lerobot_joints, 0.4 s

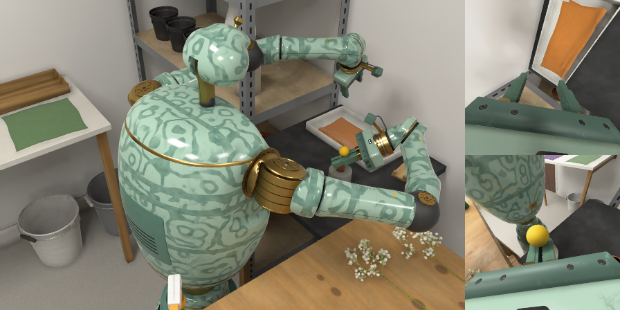R joints 78 51 -71 94 -80 118 49, 390 -171 178, -62 62 -47, 69 73 4, 3. L joints 113 -10 -102 40 110 -97 -8, 677 -6 237, 49 19 -85, -87 4 -49, 60. Torso joints 302. Base. Camera -547 -778 1044, 53 59 -61, 73 -68 -2
{"right_j1.pos": 78.2, "right_j2.pos": 50.8, "right_j3.pos": -70.9, "right_j4.pos": 94.1, "right_j5.pos": -80.4, "right_j6.pos": 117.9, "right_j7.pos": 48.7, "right_grip.pos": 3, "left_j1.pos": 112.6, "left_j2.pos": -10.5, "left_j3.pos": -102.0, "left_j4.pos": 40.3, "left_j5.pos": 109.8, "left_j6.pos": -97.3, "left_j7.pos": -8.5, "left_grip.pos": 54, "t1.pos": 302.4, "forward.pos": 0.0, "left.pos": 0.0, "turn_left.pos": 0.0}

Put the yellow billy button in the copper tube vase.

{"right_j1.pos": 86.4, "right_j2.pos": 51.2, "right_j3.pos": -67.0, "right_j4.pos": 102.3, "right_j5.pos": -82.2, "right_j6.pos": 116.4, "right_j7.pos": 65.6, "right_grip.pos": 0, "left_j1.pos": 112.6, "left_j2.pos": -10.5, "left_j3.pos": -102.0, "left_j4.pos": 40.3, "left_j5.pos": 109.8, "left_j6.pos": -97.3, "left_j7.pos": -8.5, "left_grip.pos": 54, "t1.pos": 302.5, "forward.pos": 0.0, "left.pos": 0.1, "turn_left.pos": 0.0}
